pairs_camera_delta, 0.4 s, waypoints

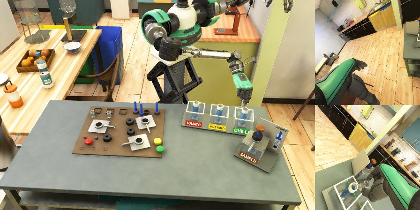R 428 -22 1277, 5 88 47, 26 44 -86, 9, tips 15 30 124, 15 62 125, 7 45 63, -10 42 56, -22 42 51. L 683 -555 1476, 1 77 64, -65 -48 59, 96, tips 15 12 123, 21 -106 124, 4 -106 125, -13 -107 122, -28 -104 102. Base. Camera 985, -1 -77 -64

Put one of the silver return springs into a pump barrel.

R: position x=+17 y=+7 z=+11 rotation rx=+0.1 ry=+0.0 rz=-0.6 grip=-9 thumb thumb_x=+1 thumb_y=+13 thumb_z=-4 index index_x=+2 index_y=-13 index_z=-5 middle middle_x=+0 middle_y=+0 middle_z=+0 ring ring_x=+0 ring_y=+0 ring_z=+0 little little_x=+1 little_y=+0 little_z=+0 | L: position x=+0 y=+0 z=+0 | base forward=+0 left=+0 turn_left=+0.0
